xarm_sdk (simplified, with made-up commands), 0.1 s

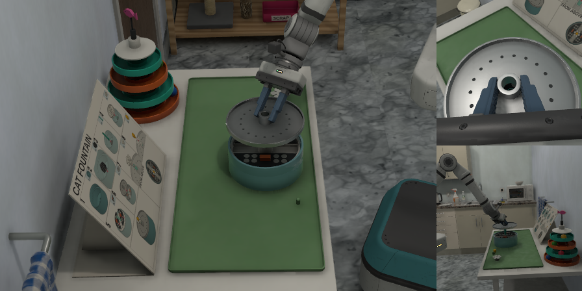R 450 510 170, 12 76 -64, 99 -16 0, 30. Camera -81 1809 1241, 35 -69 -64, -91 -42 -5
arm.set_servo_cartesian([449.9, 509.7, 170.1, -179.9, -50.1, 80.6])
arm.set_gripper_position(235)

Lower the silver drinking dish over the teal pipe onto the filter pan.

arm.set_servo_cartesian([450.8, 509.0, 165.9, -179.3, -50.4, 80.1])
arm.set_gripper_position(0)
